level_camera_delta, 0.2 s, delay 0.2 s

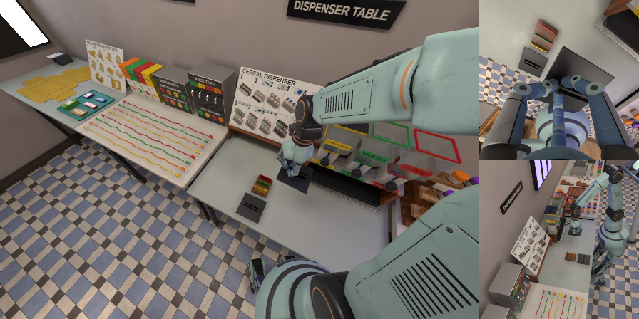R 180 491 317, 0 100 0, 88 0 -47, 8, tips 0 -9 144, 12 5 146, -13 6 146. Base. Camera 721, 0 81 59, 100 0 0

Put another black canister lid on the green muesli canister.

R602423497499500499523t500522486i460483464m540483464 B500500500
